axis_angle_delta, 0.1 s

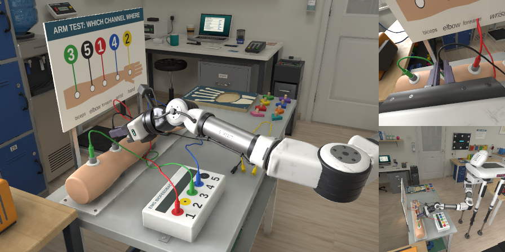R 944 340 146, 90 11 -41, 13 -99 1, 11. Base. Camera 349 920 540, 48 -77 -42, -85 -53 0

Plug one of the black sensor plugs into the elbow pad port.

position: 0.0 0.0 -0.8; rotation: -0.08 -1.00 0.00 0.5; gripper: 0.0
base: 0.0 0.0 0.0
